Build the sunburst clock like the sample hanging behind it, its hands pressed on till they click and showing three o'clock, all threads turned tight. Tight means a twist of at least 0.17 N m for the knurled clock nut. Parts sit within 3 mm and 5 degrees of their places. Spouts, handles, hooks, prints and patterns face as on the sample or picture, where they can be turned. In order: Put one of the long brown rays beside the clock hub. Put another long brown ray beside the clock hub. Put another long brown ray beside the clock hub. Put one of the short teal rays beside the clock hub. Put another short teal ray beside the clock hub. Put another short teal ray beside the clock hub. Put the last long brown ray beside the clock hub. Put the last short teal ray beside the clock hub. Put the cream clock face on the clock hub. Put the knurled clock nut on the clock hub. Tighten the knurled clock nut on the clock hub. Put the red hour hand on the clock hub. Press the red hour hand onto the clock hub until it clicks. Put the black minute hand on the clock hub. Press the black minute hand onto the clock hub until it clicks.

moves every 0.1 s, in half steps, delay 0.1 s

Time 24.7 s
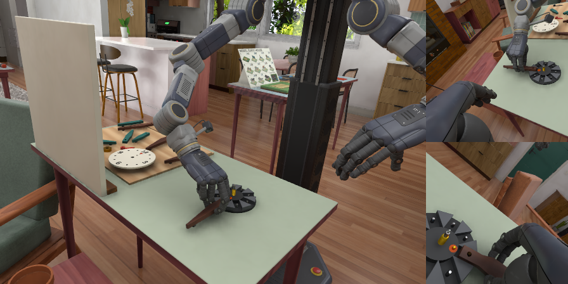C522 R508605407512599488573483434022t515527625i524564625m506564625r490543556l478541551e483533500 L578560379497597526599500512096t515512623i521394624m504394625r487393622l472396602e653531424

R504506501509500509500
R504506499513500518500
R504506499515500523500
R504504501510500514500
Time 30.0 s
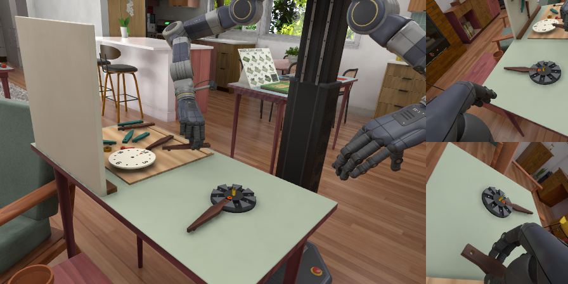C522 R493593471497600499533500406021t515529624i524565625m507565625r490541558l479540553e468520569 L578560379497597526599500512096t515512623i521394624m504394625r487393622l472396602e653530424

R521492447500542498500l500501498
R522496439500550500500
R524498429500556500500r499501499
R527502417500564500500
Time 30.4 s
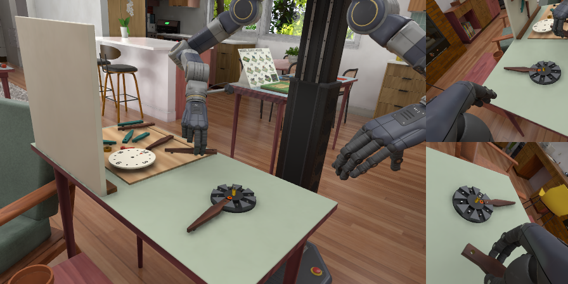C522 R498592457499600500497500400021t515529624i524565625m506565625r490542557l478541551e478541559 L578560379497597526599500512096t515512623i521394624m504394625r487393622l472396602e653530424

R530510412500570500500e582592396
R529526422498568500500e577568399
R524542437498562500500e563544413
R516544464498544500500e541522444
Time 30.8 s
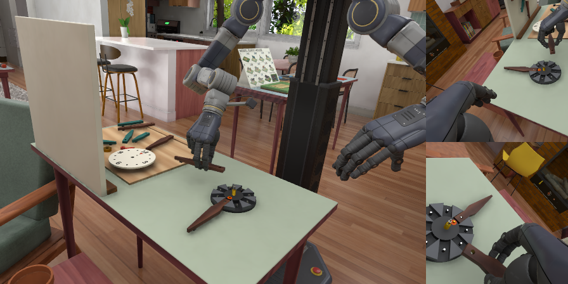C522 R504597440500600501448501414021t515529624i524565625m506565625r490542556l478541551e494556537 L578561379497597526599500512096t515512623i521394624m504394625r487393622l472396602e653531424

R506538489500520500500e524510479
R500524500500506502500e511504496
hold
hold
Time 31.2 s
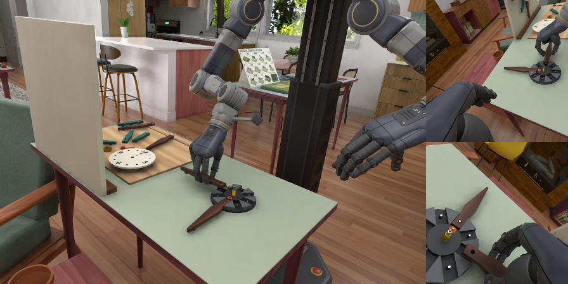C522 R505603438500600501440501420021t515529624i524565625m506565625r490542556l478541551e497558535 L578560379497597526599500512096t515512623i521394624m504394625r487393622l472396602e653530424

hold
hold
hold
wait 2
R500508502481500515500
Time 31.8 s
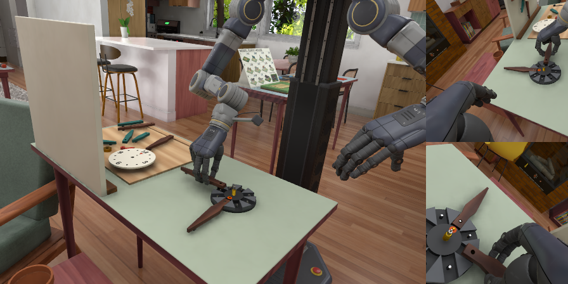C522 R505603438500600501441500420021t515529624i524565625m506565625r490542556l478541551e497558535 L578560379497597526599500512096t515512623i521394624m504394625r487393622l472396602e653530424

R504514503465500527500e544522556
R509508506473498518500e530514541
R507504505
R500506502504500499500
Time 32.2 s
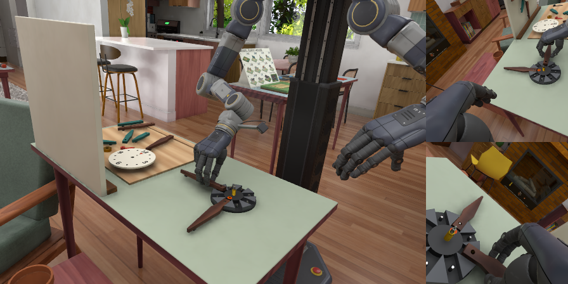C522 R505605438487598483443479421021t515529624i524565625m506565625r490542556l478541551e503561543 L579560379497597526599500512096t515512623i521394624m504394625r487393622l472396602e653531424

R498508500511500494500
R496508499518500487500
R494506497521500483500
R498504498514500490500
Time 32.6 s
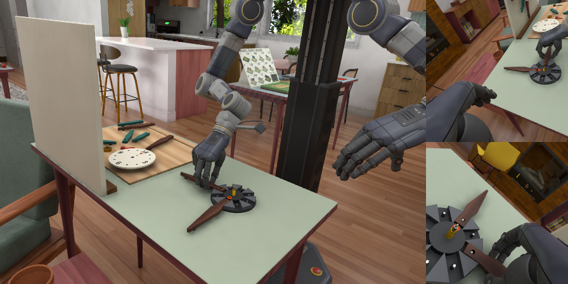C522 R505607437494600494441492419021t515529624i524565625m506565625r490542556l478541551e502560539 L578560379497597526599500512096t515512623i521394624m504394625r487393622l472396602e653531424

hold
hold
hold
hold
R500498502t501510498i499494499m500494498r500501499
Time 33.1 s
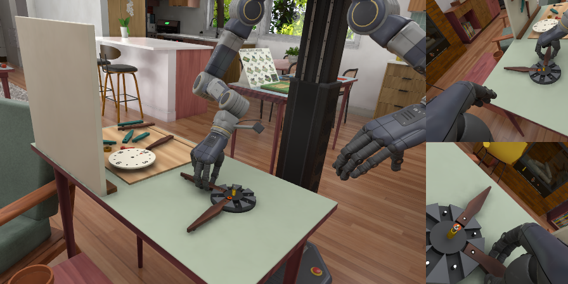C522 R505607437497600498441496419021t515529624i524565625m506565625r490542556l478541551e500559536 L578560379497597526599500512096t515512623i521394624m504394625r487393622l472396602e653531424

R500496502t500503499i500498499m500498499r500501500
Rt500499500i500501500m500501500r500499500
R499494504t500498500i500502500m500502500r500499500
R499480504t500498500i500504500m500504500
R497466506500502500500t500496500i500504500m500504500
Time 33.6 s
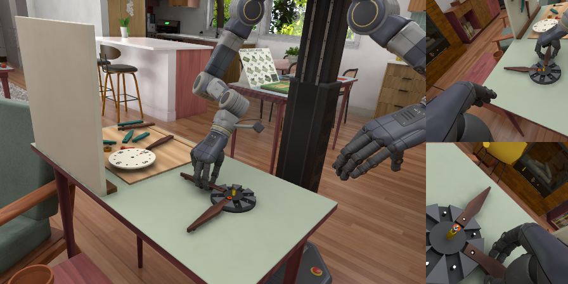C522 R505606437497600498441496419025t515526624i524566625m506567626r490542556l478541551e500559536 L578560379497597526599500512096t515512623i521394624m504394625r487393622l472396602e653531424

R486446524500516500500t500492500i500509500m500508500r500499502l500500503
R474434549500534498500r500499506l500499503
R459448577500546498500r500499505l501498506e532512538
R446470599500552500500e541514557
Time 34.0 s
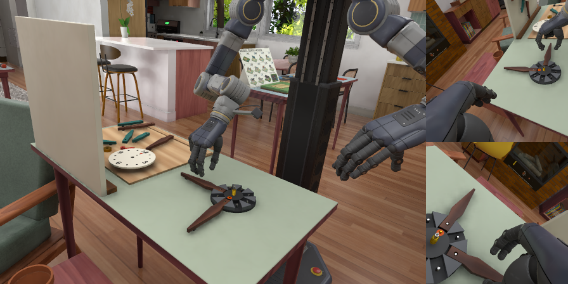C522 R502595442497600498431497427039t515520624i524574625m506574625r490541559l478541553e502560538 L578560379497597526599500512096t515512623i521394624m504394625r487393622l472396602e653531424

R438486608500554498500r500500502l500500503e518502564
R438494612500556498500r500500502l500500502e492490562
R437500614502556498500r500500502l500500502e486484563
R438502612502556498500r500500502
